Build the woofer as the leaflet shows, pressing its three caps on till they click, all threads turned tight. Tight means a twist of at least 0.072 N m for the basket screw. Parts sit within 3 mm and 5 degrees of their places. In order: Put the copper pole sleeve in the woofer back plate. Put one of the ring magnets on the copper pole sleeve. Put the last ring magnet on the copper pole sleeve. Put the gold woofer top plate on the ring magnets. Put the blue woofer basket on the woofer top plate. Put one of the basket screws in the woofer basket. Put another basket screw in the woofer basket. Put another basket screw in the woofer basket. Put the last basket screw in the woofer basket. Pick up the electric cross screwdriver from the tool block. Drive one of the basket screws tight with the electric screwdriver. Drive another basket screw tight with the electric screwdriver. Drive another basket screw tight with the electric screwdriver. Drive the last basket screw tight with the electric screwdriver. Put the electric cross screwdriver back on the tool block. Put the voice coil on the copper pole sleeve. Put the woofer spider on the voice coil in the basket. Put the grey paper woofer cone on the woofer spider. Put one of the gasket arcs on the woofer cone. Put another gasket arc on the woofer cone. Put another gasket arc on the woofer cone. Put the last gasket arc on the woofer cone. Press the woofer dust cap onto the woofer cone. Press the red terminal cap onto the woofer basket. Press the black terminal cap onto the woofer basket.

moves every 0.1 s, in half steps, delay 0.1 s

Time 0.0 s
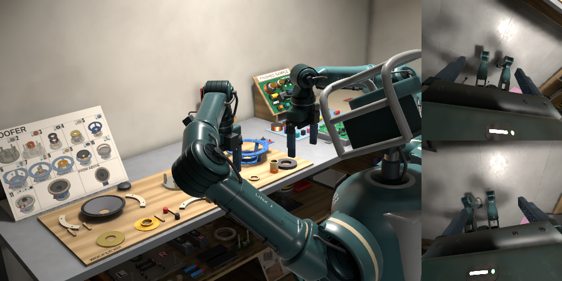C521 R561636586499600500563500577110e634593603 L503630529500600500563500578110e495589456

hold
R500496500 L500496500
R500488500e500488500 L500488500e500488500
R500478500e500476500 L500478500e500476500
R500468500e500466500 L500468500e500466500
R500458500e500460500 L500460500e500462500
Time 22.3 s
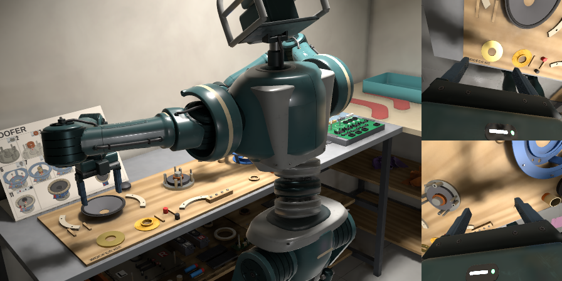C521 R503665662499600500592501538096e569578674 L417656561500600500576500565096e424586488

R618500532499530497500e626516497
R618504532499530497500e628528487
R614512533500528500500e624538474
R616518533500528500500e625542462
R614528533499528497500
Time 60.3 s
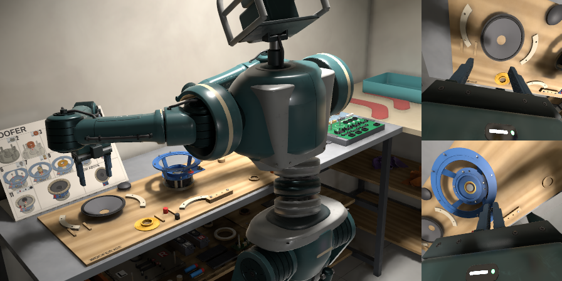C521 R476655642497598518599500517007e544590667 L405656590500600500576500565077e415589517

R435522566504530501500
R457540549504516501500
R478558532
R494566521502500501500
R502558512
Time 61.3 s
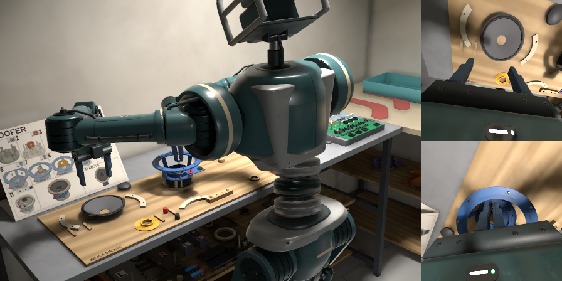C521 R461672660501598521600500492007e533599660 L405656590500600500576500565077e415589517

hold
R500502504499500502500
R502506512
R502510512
R501514509498502499500
R500514504
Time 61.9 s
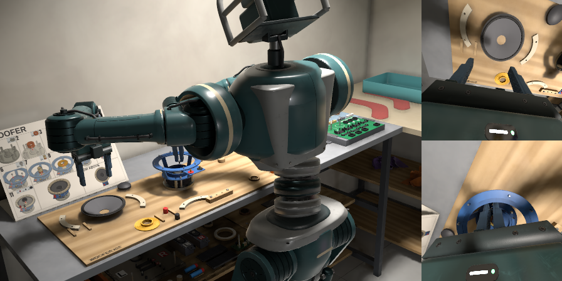C521 R461673661501598521600501492007e534600660 L405656590500600500576500565077e415589517

R499514502500500500500
R500512500
R500510500
R500510500
R500512500
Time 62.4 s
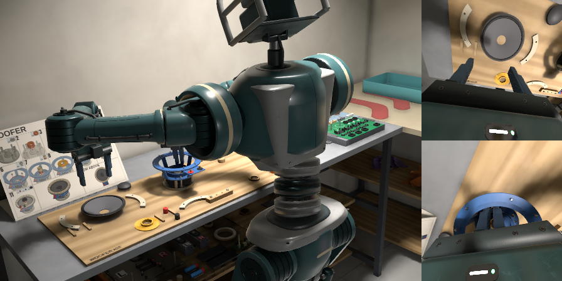C521 R461676662501598520600501492007e533602660 L405656590500600500576500565077e415589517

hold
hold
hold
hold
R500502500500500500510
R500502500500500500505
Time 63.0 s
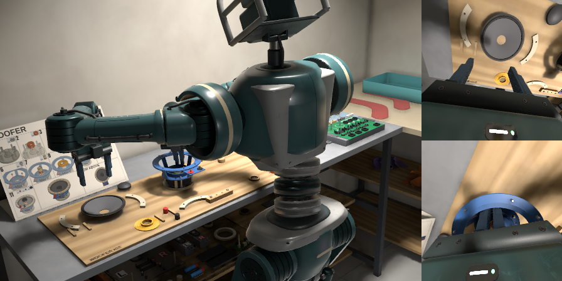C521 R461678662501598520600501492007e533603659 L405656590500600500576500565077e415589517

R498502499
hold
R496498500
R497488501
R496476499
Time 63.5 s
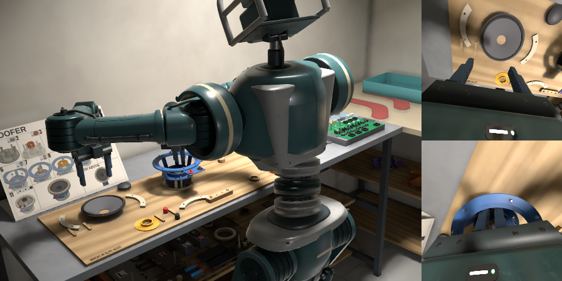C521 R462677662502598520600500492012e533603659 L405656590500600500576500565077e415589517

R499468497
R501460492
R500448483
R501440475
R504442467498498499500 L500500500
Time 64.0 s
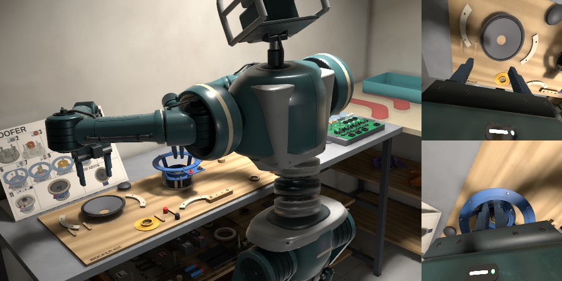C521 R461668660501598520600501492012e534597661 L405656590500600500576500565077e415589517

R519452452493488495500
R539466429488476491500
R555482412483466489500
R563498402477458487500
R565514401475454488500
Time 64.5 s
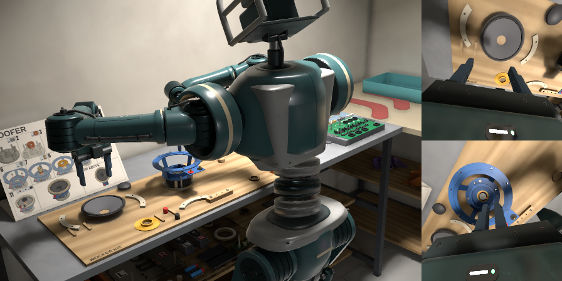C521 R469656644503599513600496508012e538592664 L405656590500600500576500565077e415589517

R565528403474454490500
R564546409473454491500
R560562414473454493500
R546572432474460494500
R530576456480468496500
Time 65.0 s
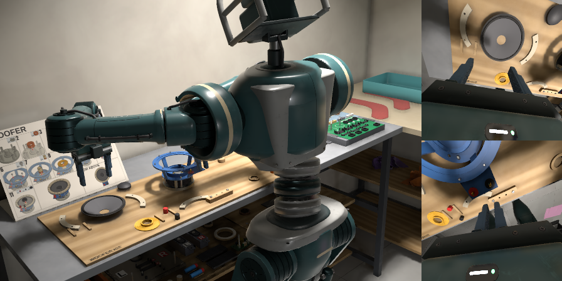C521 R487665618510599492586495551012e543600666 L405656590500600500576500565077e415589517

R519566475487480499500
R509544488494492500500
R501524496
hold
R500502500
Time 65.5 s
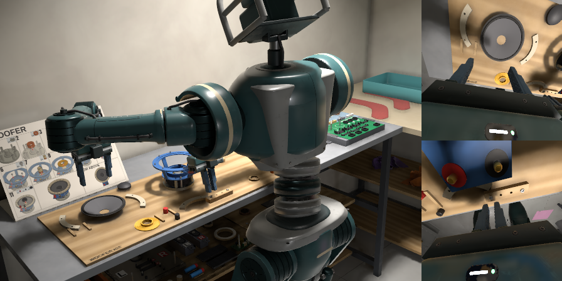C521 R491680612514598484576500565012e544610664 L405656590500600500576500565077e415589517

hold
hold
R502512501499500502500
R502524501500500504500
R502526501
R500520500
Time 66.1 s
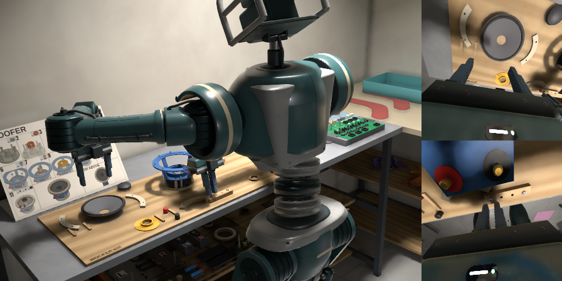C521 R492683612512598484576501565012e544611664 L405656590500600500576500565077e415589517

R498512499
hold
hold
R500500500500500500487
hold
hold
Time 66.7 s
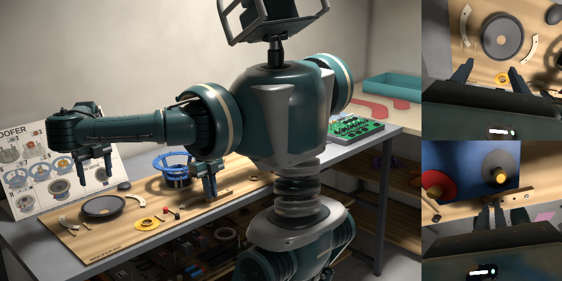C521 R491685612512598484576501565012e544613664 L405656590500600500576500565077e415589517

hold
hold
hold
R500490500
R500478500
R499462502500502500500
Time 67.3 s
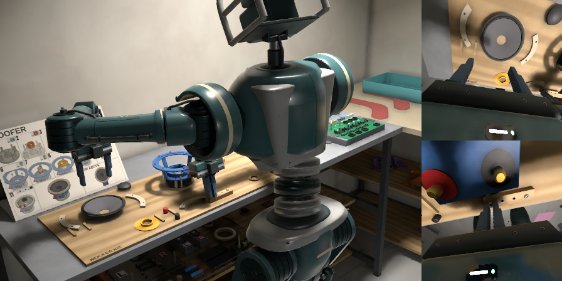C521 R491685612512598484576501565008e544612664 L405656590500600500576500565077e415589517

R496446505500506500500
R484428517500522500500
R471416529502538501500
R454416546502546501500e502450512
R438428557500550500500
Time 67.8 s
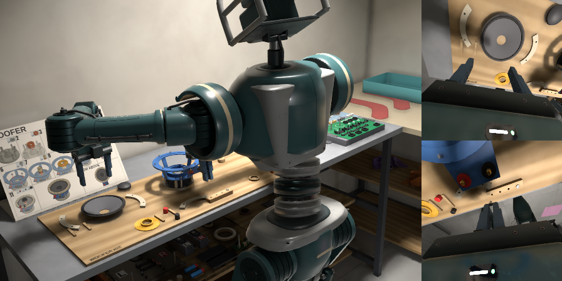C521 R488668615509598483586501551008e546604667 L405656590500600500576500565077e415589517

R426444567500554500500
R420462571500552500500
R420482571497548501500
R425504565497542501500
R444526544499528502500
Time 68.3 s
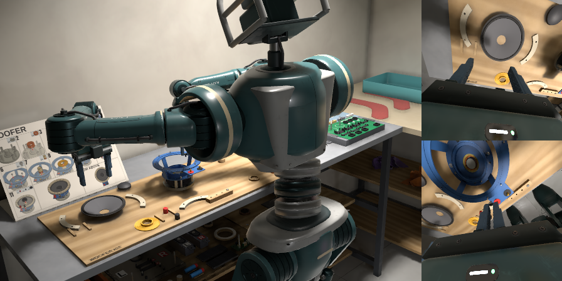C521 R468655633501598479600501506008e541597665 L405656590500600500576500565077e415590517

R467544519502512501500
R485560500502504501500
R495564491
R499554491
R500534494
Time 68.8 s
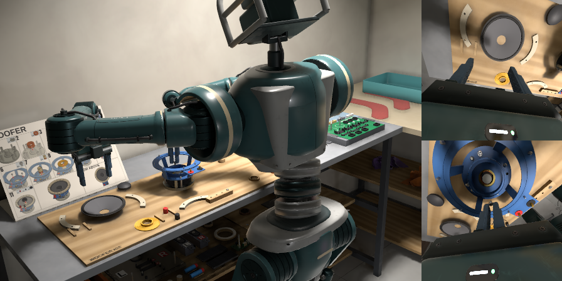C521 R460667638498598479600501492008e535603661 L405656590500600500576500565077e415590517

R500516496
hold
hold
hold
R500502494
R498504488499502502500
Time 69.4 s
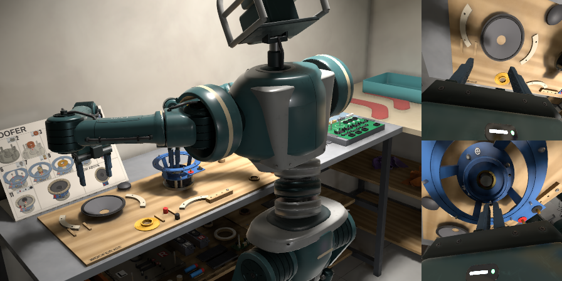C521 R460671637497598479600501492008e535606660 L405656590500600500576500565077e415590517

R498510488
R499514493
R500514496
R501514498
R500512500
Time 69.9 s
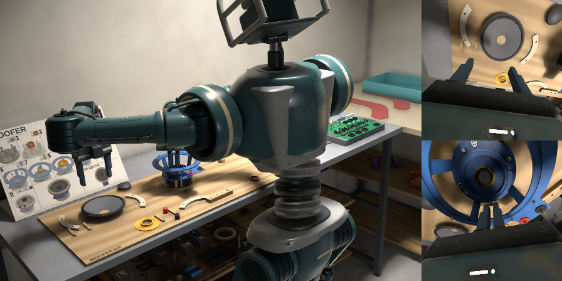C521 R459674635496598479600502491008e535607660 L405656590500600500576500565077e415590517

R500510500
R500510500
R500512500
hold
hold
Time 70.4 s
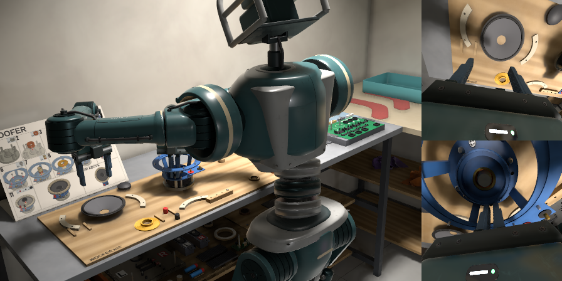C521 R459677635496598479600502491008e535609659 L405656590500600500576500565077e415590517

R500500500500500500510
R500500500500500500505
hold
hold
hold
R499490502
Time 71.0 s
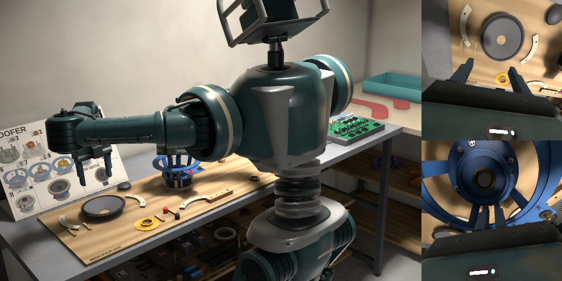C521 R459677635497598479600502491012e534609659 L405656590500600500576500565077e415590517

R501478503
R501468503
R501460507
R502446516
R504436523
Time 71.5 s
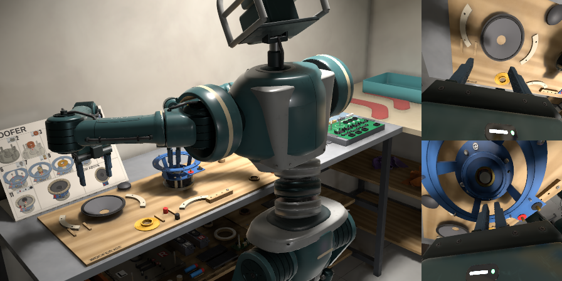C521 R460669636497598479600502491013e535606660 L405656590500600500576500565077e415590517

R519438518500496500500
R539450505501490498500
R571468483501474498500
R601484467503458499500
R614506457503448499500
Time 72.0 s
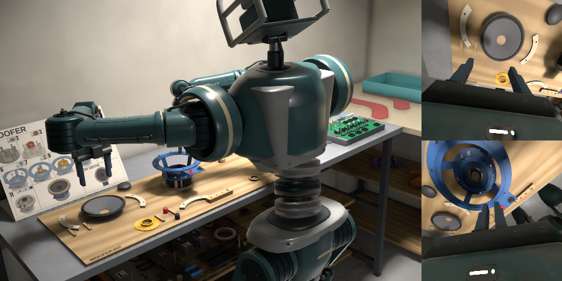C521 R471656637500598480600502506013e543598666 L405656590500600500576500565077e415590517

R616526454501444498500
R611550454500444496500e552514516
R599566458498446495500
R574578467497452497500
R549582479497464497500
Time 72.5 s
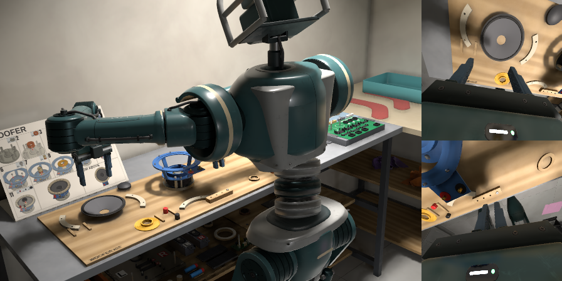C521 R500667625510598483585500553013e559601672 L405656590500600500576500565077e415590517

R526566489499478497500
R509542495
R501520498500498500500
hold
hold
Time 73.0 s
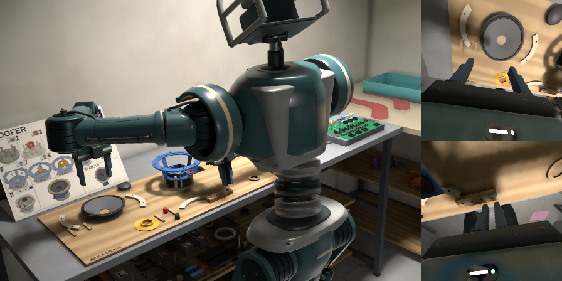C521 R505680623513598484576500565013e560608671 L405656590500600500576500565077e415590517

hold
R501510503
R503522503499500502500
R504526501
R502522501
R500512500
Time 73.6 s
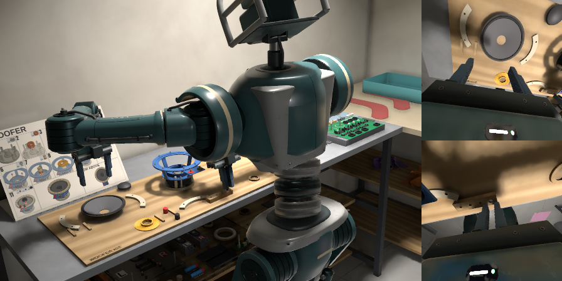C521 R505684624513598484576501565013e561610671 L405656590500600500576500565077e415590517

hold
hold
R500500500500500500487
hold
hold
hold
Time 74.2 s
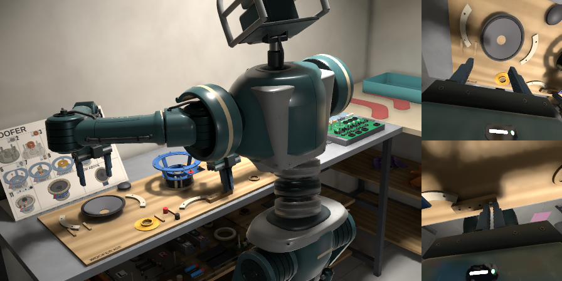C521 R505685624512598484576501565008e561611671 L405656590500600500576500565077e415590517

hold
hold
R500490500
R500476500
R497462501500498500500
R491448505500492500500
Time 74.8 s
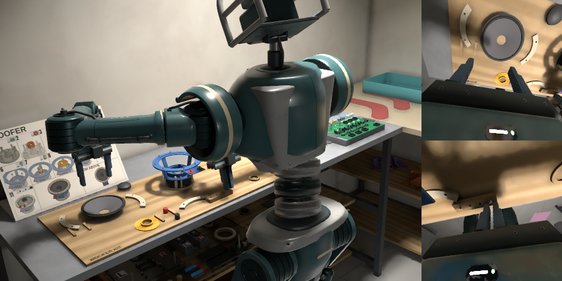C521 R505683624512598484576501565007e561610671 L405656590500600500576500565077e415590517

R475434518499478502500
R458424530499462502500
R438426542502452501500
R423434551502448501500
R412446558500446500500
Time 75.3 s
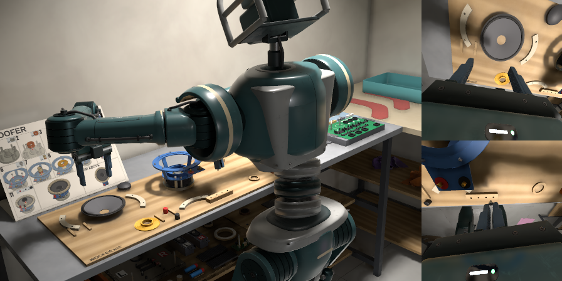C521 R496665630515598488557501582007e555600671 L405656590500600500576500565077e415590517

R409460561500446500500
R412478558500450500500
R425498552503460499500
R448520537502474501500
R474538522502488501500
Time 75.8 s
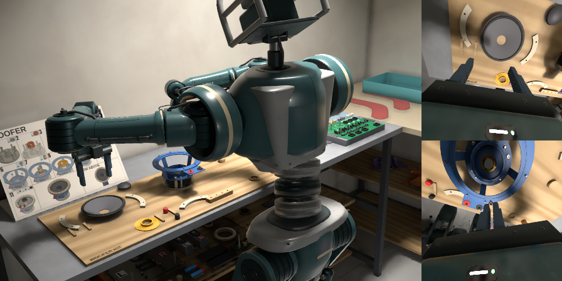C521 R473656645520598496514502599007e537595663 L405656590500600500576500565077e415590517

R496556511
R507564503
R509552499
R507534499
R504518500
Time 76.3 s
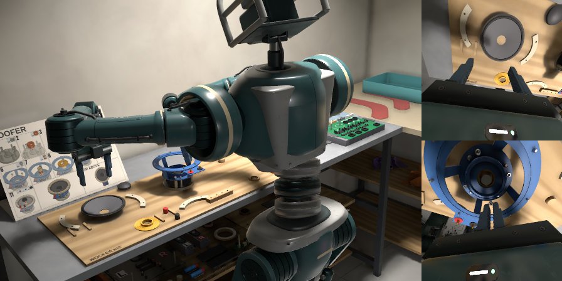C521 R471669648519598498509501600007e534601661 L405656590500600500576500565077e415590517

hold
hold
hold
R504500500498498499500
R512504498499498497500
R513510499
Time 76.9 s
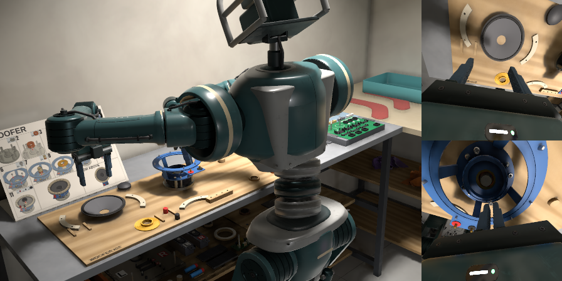C521 R472672648520598497508501600007e535602661 L405656590500600500576500565077e415590517

R509514499
R504514500
R502514501
R500512500
R498510499
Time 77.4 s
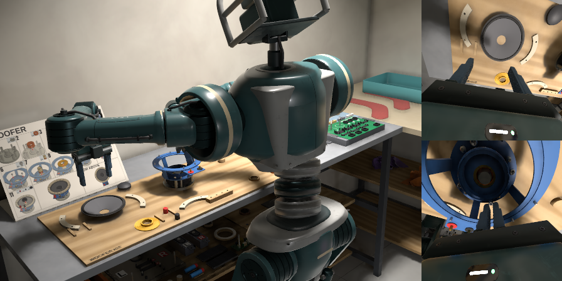C521 R474675648520598497508501600007e536604661 L405656590500600500576500565077e415590517

R498510499
R500512500
hold
hold
hold
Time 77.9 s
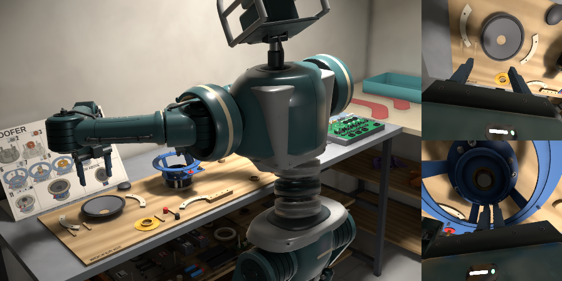C521 R474677648521598498508501600007e536605661 L405656590500600500576500565077e415590517

R500502500499500502510
R500502500499500502505
hold
R499502502
R500496500
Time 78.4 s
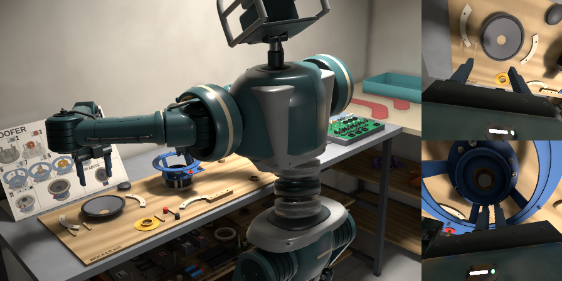C521 R474677647520598497508501600012e536605661 L405656590500600500576500565077e415590517

R500486500
R499476502
R497470501
R491460501
R482448501
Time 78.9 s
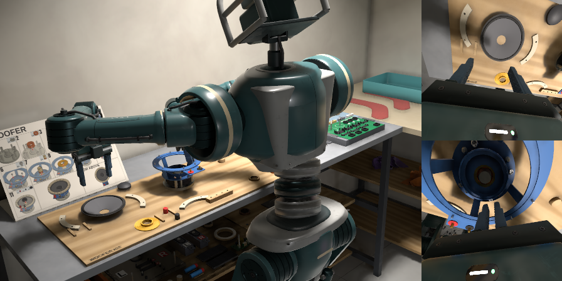C521 R474672648520598497508501600012e536603662 L405656590500600500576500565077e415590517

R480442503500500500540
R488448504501500498540
R510458508502506501540
R542468513503514503540
R574476521505528504540e580480547
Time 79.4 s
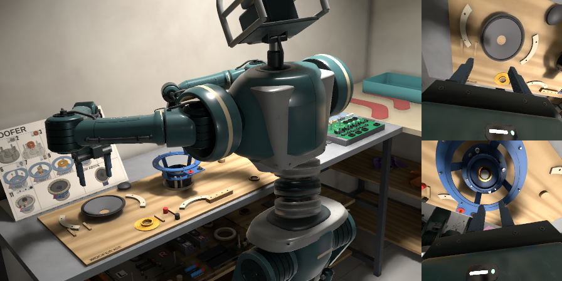C521 R473658649519598498511500599035e535596662 L405656590500600500576500565077e415590517

R597484526509546506538e602478552
R608492526510558508500e621486548 Le500494500
R613496526510560508500
R613498526509562510500
R613502524507562509500
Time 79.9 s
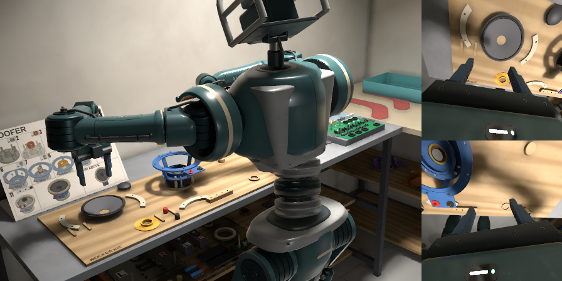C521 R500655656511599499555495583077e564592674 L405656590500600500576500565077e415589517

R613502524505562509500
R611504523504560510500
R605504523503554508500
R591504519502540505500
R569504515501524503500
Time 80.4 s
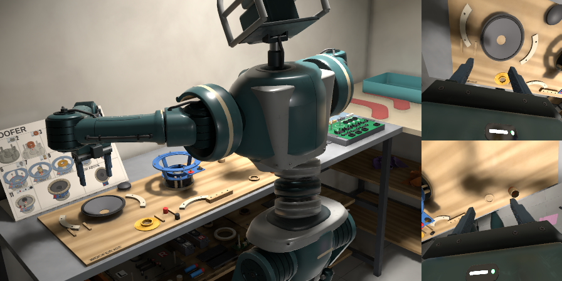C521 R530655663501600500590499543077e601593673 L405656590500600500576500565077e415589517

R546504510499510502500
R524502505
R510500502
hold
hold
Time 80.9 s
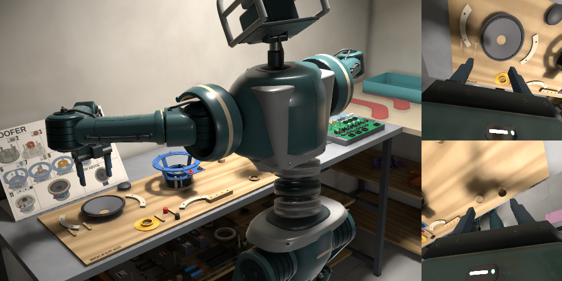C521 R538656665500600500593501536077e614593668 L405656590500600500576500565077e415589517

hold
B500497504
B501491512
B502484520
B503478527
B504473533
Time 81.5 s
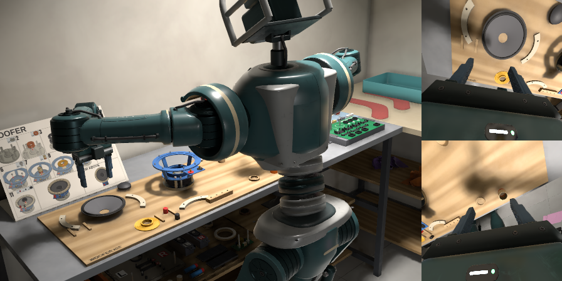C521 R537656668500600500592500540077e613593672 L407656587500600500573500568077e419589515

B505470538
B506468541
B507466544
B506467543
B506468542
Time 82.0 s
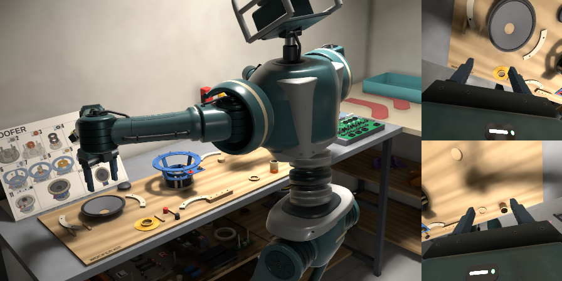C521 R530656680500600500585500553077e604593695 L414656580500600500562500579077e436589511

B505470539
B504473534
B503478528
B503484521
B502490513
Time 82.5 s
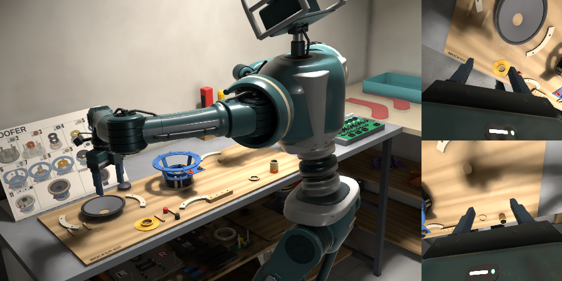C521 R522656689500600500577500564077e593593714 L420656575500600500551500586077e452589509

hold
hold
hold
hold
hold
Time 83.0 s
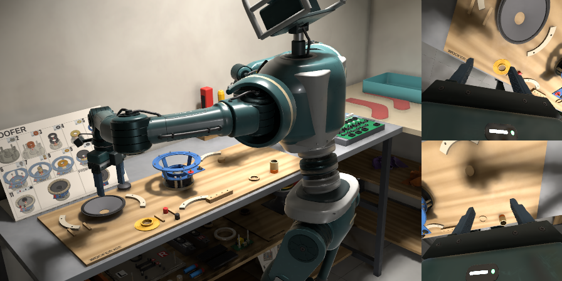C521 R521656689500600500576500565077e591593717 L421656574500600500550500587077e455589508

R495496513 L510500508500500500505
R489490528502500501500 L524502516502502501500
R478482554505500504500 L545504533507504505500
R470474581508500507500 L562506549511506511500
R462466601514500512500 L579508562517512517500
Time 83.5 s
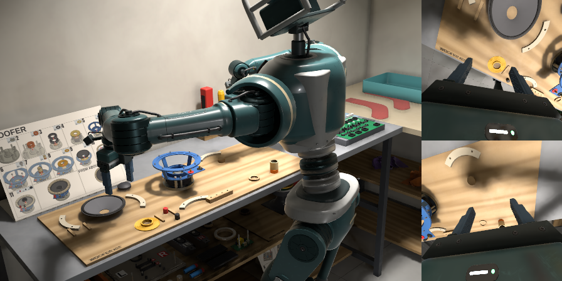C521 R517653698498600502576500565077e591592717 L428656579497600504552498586082e455589508

R455462613519500516500 L589508572523516522500
R453460617520500519500 L592506576526518526500
R453462617521500517500 L592506576526518526500e487508527
R452460619523500518500e487490501 L594506577526518527500e483512543
R453460617522500520500e480488503 L593506574524516527500
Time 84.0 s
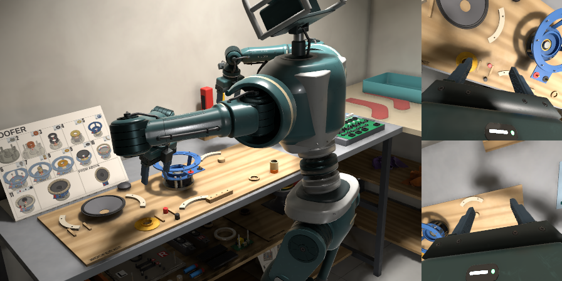C521 R505643729483597519576500565077e591591717 L452658599477594526565495576082e453592511

R451458618522500520500e478490502 L597506575523516529500
R453460617521500517500 L593506574522516530500
R458464606518500514500 L581502567519512523500
R462466590514500512500 L570502556513508516500
R472476564 L552504538
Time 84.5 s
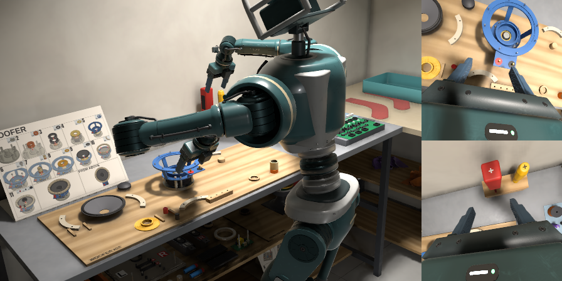C521 R493632760470588535576500565077e583589718 L476660619460579547576499565082e448602536

R484486539 L532502522503500503500
R491492516 L513500510
hold
R498500499502500501500 L500500500
hold
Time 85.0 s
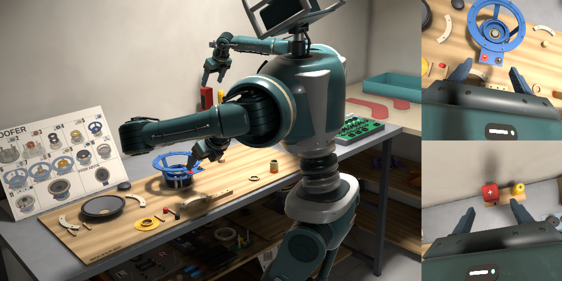C521 R490629767468587538576500565077e578588717 L482660623458576549576500565082e449606548

hold
R498510506
R494520510501498503500
R485538516
R480554524
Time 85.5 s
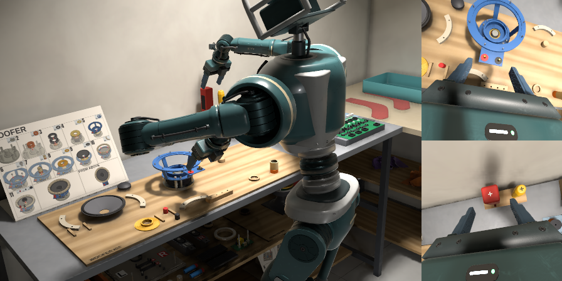C521 R489633769466586538575500566077e577589717 L482660623458576549576500565082e449606548

R475562529
R475564529
R478554523
R484542519
R488528514
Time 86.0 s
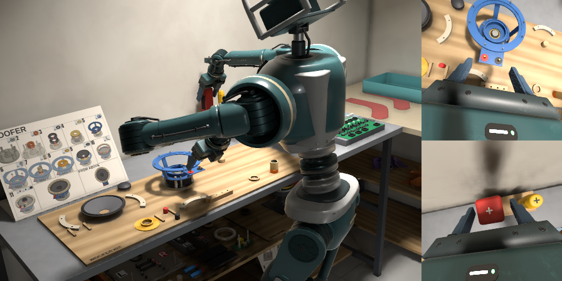C521 R483649776467586538575501566077e567595716 L482660623458576549576500565082e449606548

R492518510
R497510503
hold
hold
R500498500500500500460
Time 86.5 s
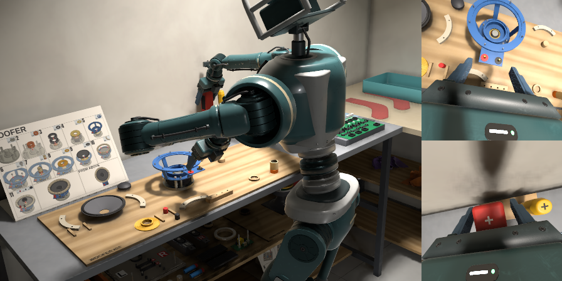C521 R482652777466586538575500566077e563597715 L482660623458576549576500565082e449606548

R500498500500500500460
R500500500499500502460
R500500500500500500460
R500500500500500500460
R500500500502500501460
